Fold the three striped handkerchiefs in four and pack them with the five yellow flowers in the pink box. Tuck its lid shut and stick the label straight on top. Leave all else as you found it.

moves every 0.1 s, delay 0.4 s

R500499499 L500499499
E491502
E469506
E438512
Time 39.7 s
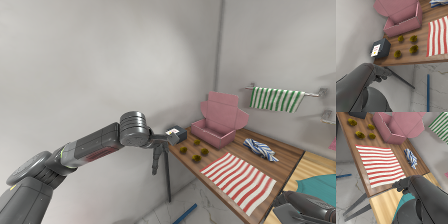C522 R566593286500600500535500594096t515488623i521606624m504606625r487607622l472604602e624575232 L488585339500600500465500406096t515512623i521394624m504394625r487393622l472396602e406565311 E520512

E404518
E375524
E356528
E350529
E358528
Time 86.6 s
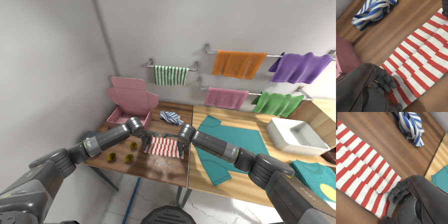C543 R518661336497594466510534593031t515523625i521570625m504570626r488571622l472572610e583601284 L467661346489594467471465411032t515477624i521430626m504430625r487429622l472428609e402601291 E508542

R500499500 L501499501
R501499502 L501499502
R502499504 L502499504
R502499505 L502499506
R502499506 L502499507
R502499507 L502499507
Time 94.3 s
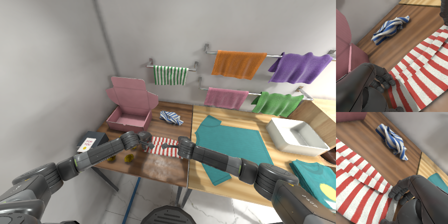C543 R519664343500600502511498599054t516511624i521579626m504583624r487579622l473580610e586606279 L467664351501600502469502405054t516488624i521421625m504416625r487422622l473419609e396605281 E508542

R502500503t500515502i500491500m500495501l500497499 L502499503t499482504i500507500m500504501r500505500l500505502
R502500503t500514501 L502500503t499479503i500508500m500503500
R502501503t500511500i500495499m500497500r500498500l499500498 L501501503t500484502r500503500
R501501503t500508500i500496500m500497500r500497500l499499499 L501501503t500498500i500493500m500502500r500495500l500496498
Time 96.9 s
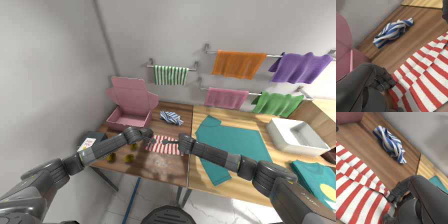C543 R520662347500600502511498599027t516527623i521565624m504575625r488569622l473570609e585605280 L469662357501600502469502405044t515483624i521424625m504423625r487422622l472421609e399605284 E508542

Rt499494502 Lt500498500i500503500m500502500
Rt499495502m500498501 Lt500498500i499500500m500501500
R501500499m500498500 L501498499t500497500i500502500m500501500
Lt500499500i500499500m500499500
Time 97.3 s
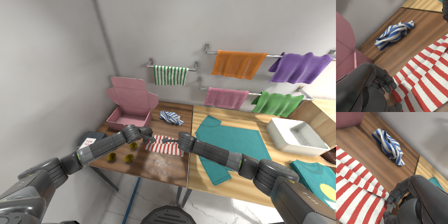C543 R520659347500600502510498599019t516531622i521561624m504570625r488565622l473567609e586604281 L469659356500600502468502405029t515476624i521432625m504431625r487431622l472428609e398604284 E508542

R501499499
R500498496 L500499497
R499498492500499500500 L500499494500501500500
R498499486499498500500 L500500489500502500500m500501500
R497500483499498500500 L500500487499502501500
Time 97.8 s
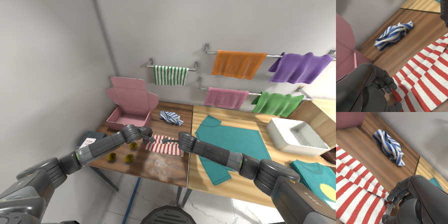C543 R520658347500600502509498600027t515526625i521568626m504568626r488568622l473570609e587603281 L469658356501600502467502406025t515474624i521434625m504432625r487432622l472429609e397604284 E508542

R498501483499497500500 L501500486499502501500
R498501485499497500500 L501500488499503500500
R499504490499498500500 L501503491
R499507493499499500500 L501506494
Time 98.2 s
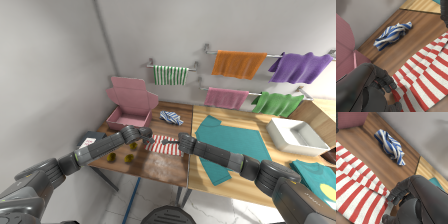C543 R519658344500600502508499600027t515526625i521568626m504568625r488568622l473570609e587604280 L469658354501600502466502406026t515474624i521432625m504432625r487432622l472429609e396604283 E508542

R500509496499499500500 L501509497500501501500
R500509498 L501509498
R501506499 L501506499
hold
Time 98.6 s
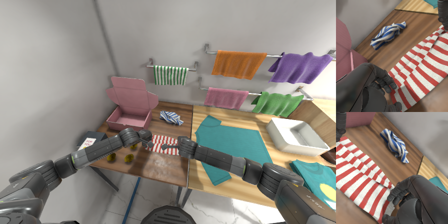C543 R518659339500600500505500600027t515526625i521568626m504568625r488568622l473570609e589605278 L469659350500600500463501407026t515474624i521432625m504432625r487432622l472429609e395603282 E508542

R501500499 L501500499
hold
hold
hold
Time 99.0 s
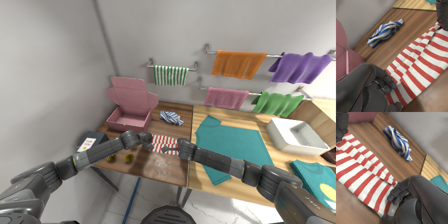C543 R518663338500600499504501600027t515526625i521568626m504568625r488568622l473570609e588606277 L469663349500600500462500407026t515474624i521432625m504432625r487432622l472429609e395605281 E508542

R500501499 L500501500
R500503499 L500503500
R501504499 L500504499
R501504500 L501503499
R501504499 L501504499
R501504499i500501500 Lm500499500
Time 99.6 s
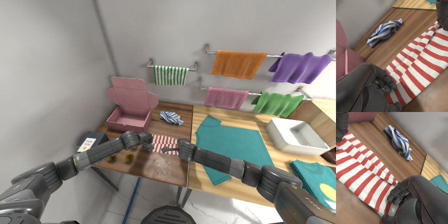C543 R518664338500600499504501600027t515526625i521568626m504568625r488568622l473570609e588607277 L469664349500600500462500407026t515474624i521432625m504432625r487432622l472429609e395605281 E508542

L500505499499500500500
R501504499i500502500m499501500 L500504499t500501500
Rt501500499
Lt501501501m500499501
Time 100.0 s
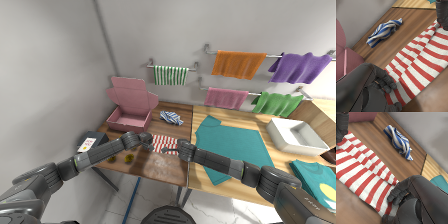C543 R518664338500600500504500600026t515526625i521567625m504567625r488568622l473570609e588607277 L469664349500600501462501408026t515474624i521433625m504433625r487432622l472429609e396605281 E508542

Rm500502501 Li500499501
hold
Li501498500
hold
Ri500502501 Lt501498500i501501500m500500501r500502500l501502500
R501504499 Lt501494500i500504500m500505500r500506500l501505500
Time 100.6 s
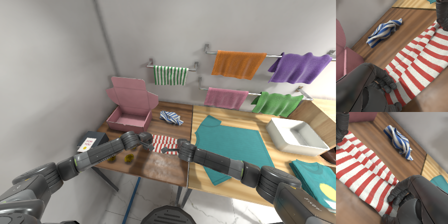C543 R518664338500600500504500600026t515526624i521567625m504567625r488568622l473570609e588607277 L469664349500600501462501407026t515474625i521433626m504433625r487432622l472429609e396605281 E508542

Ri501503501 Li499505500l500505500
Lt500494500i499505500m500505500r500506500l500505500
Rm501502502 Lt500494500i500505500m500505500r500506500l500505500
Lt501493499i500505500m500505500r500506500l500506500
Lt501493499i500506500m500505500r500506500l500505500
R501505499 L500504500t501493499i500506500m500505500r500506499l500506500
